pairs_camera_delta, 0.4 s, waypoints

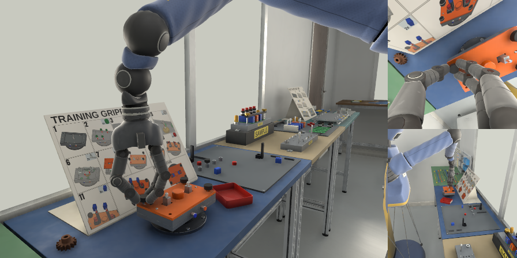R -119 151 612, 4 98 19, 93 -10 34, 10, tips 0 -17 176, 15 17 178, -15 15 177. Base. Camera 342, -1 -98 -19

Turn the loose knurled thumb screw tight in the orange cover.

position x=+1 y=-1 z=+4 rotation rx=+0.4 ry=+46.1 rz=+8.4 grip=-10 thumb thumb_x=+0 thumb_y=+15 thumb_z=-6 index index_x=+0 index_y=-10 index_z=-4 middle middle_x=+0 middle_y=-9 middle_z=-3 | base forward=+0 left=+0 turn_left=+0.0
